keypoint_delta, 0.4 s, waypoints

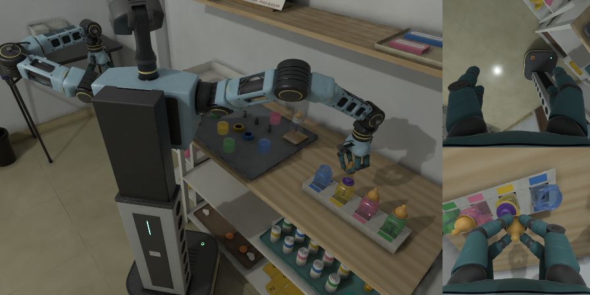R 461 724 797, 0 100 1, -42 0 91, 6, tips 19 -11 130, 19 11 129, -19 13 130, -19 -13 130. L -525 603 1243, 0 100 0, 99 0 -17, 112, tips 19 66 131, 19 -66 131, -19 -66 131, -19 66 131. Base. Camera 893, 0 62 78, 100 0 0

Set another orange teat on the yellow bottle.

R497496476498500504503500493t500502499i500497499m500494498r500504499 L500500500 B500500500
